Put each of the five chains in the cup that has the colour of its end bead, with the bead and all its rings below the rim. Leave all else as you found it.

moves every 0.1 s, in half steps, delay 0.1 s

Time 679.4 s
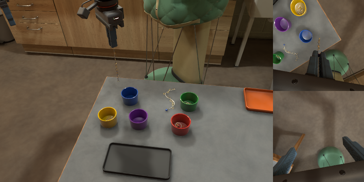C543 R362600473500600500451500587110e376563598 L470605420500600500451500587005e596546407

hold
hold
hold
hold
hold
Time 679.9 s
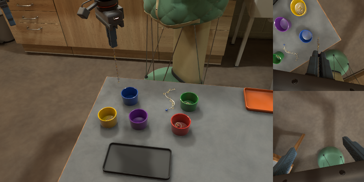C543 R362600473500600500451500587110e376563598 L470605420500600500451500587005e596546407

hold
hold
hold
hold
hold
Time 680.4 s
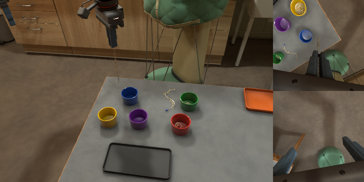C543 R362600473500600500451500587110e376563598 L470605420500600500451500587005e596546407

hold
hold
hold
hold
hold
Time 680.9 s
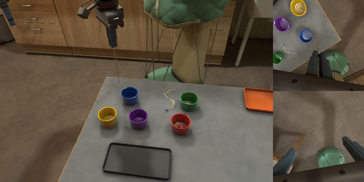C543 R362600473500600500451500587110e376563598 L470605420500600500451500587005e596546407

hold
hold
hold
hold
hold
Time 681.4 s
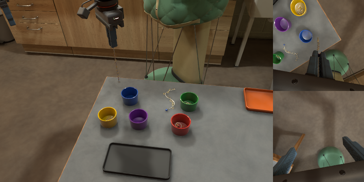C543 R362600473500600500451500587110e376563598 L470605420500600500451500587005e596546407

hold
hold
hold
hold
hold
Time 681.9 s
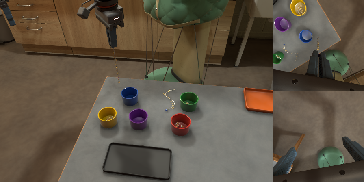C543 R362600473500600500451500587110e376563598 L470605420500600500451500587005e596546407

hold
hold
hold
hold
hold
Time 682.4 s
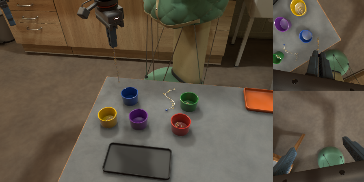C543 R362600473500600500451500587110e376563598 L470605420500600500451500587005e596546407

hold
hold
hold
hold
hold
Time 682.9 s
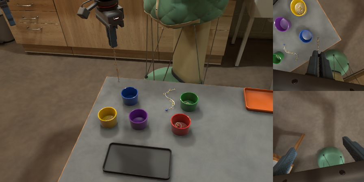C543 R362600473500600500451500587110e376563598 L470605420500600500451500587005e596546407

L503496500
L508496488
L515496473
L521496457
L526496445e513528495
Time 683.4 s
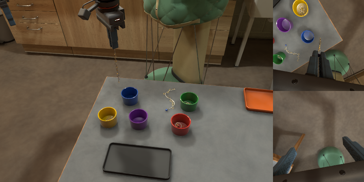C543 R362600473500600500451500587110e376563598 L471605417500600500451500587005e598548407

L534496428e518536495
L541498412e523540496
L543496406e521536498
L542498408e515530498
L535496421e510520498
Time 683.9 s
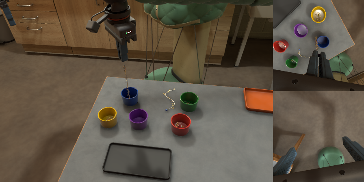C543 R362600473500600500451500587110e376563598 L480605396500600500451499587005e607559407

L529496437
L522494452
L517496464
L511496480
hold
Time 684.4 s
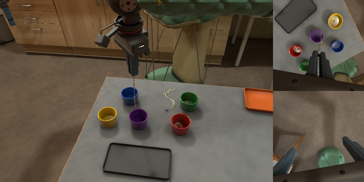C543 R362600473500600500451500587110e376563598 L487605380500600500451500587005e611565407

hold
hold
L502496504
hold
hold
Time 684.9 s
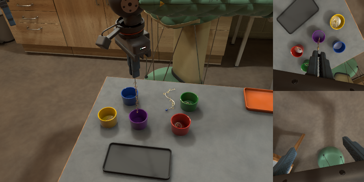C543 R362600473500600500451500587110e376563598 L488605379500600500451500587005e611565407

hold
hold
hold
hold
hold
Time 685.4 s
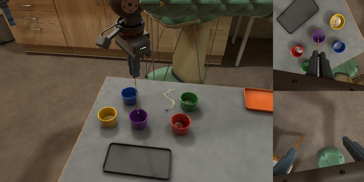C543 R362600473500600500451500587110e376563598 L488605379500600500451500587005e611565407

hold
hold
hold
hold
hold
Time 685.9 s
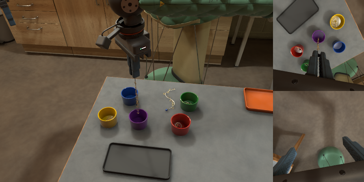C543 R362599473500600500451500587110e376563598 L488605379500600500451500587005e611565407

hold
hold
hold
hold
hold
